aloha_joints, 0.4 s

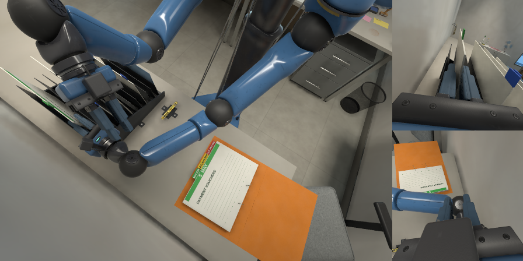R joints -12 66 76 50 -109 -58, 666 75 399, 12 76 -64, 96 8 26, 22. L joints -10 51 50 83 -72 113, 732 -113 246, 16 -99 -5, -97 -17 18, 13. Torso joints 607. Base. Camera 681 260 760, -34 -19 -92, -69 71 11
[-0.174, 0.891, 0.879, 1.450, -1.249, 1.976, 0.14, -0.214, 1.149, 1.321, 0.865, -1.907, -1.014, 0.24, 0.607, 0.000, 0.000, 0.000]

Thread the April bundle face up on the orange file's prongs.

[-0.180, 0.898, 0.864, 1.450, -1.241, 1.969, 0.00, -0.213, 1.149, 1.322, 0.867, -1.906, -1.014, 0.24, 0.607, 0.000, 0.000, 0.000]
